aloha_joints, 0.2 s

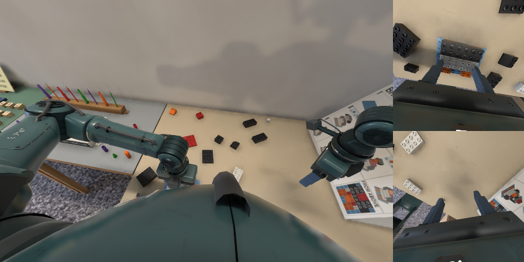R joints 107 72 -121 128 85 -75 7, 342 -290 151, 1 0 -100, 76 -65 1, 70. L joints 66 36 -99 128 61 -85 93, 277 101 56, -2 1 -100, -4 -100 -1, 70. Torso joints 397. Base. Head 10 50. Camera 105 13 561, 63 11 -76, 17 -99 0
[1.160, 0.632, -1.734, 2.236, 1.073, -1.479, 1.621, 0.63, 1.870, 1.253, -2.107, 2.242, 1.480, -1.315, 0.116, 0.64, 0.397, 0.000, 0.000, 0.000, 0.172, 0.871]

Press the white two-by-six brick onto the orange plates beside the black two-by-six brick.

[1.158, 0.631, -1.736, 2.233, 1.070, -1.477, 1.619, 0.63, 1.870, 1.253, -2.107, 2.242, 1.479, -1.315, 0.116, 0.64, 0.397, 0.000, 0.000, 0.000, 0.171, 0.871]
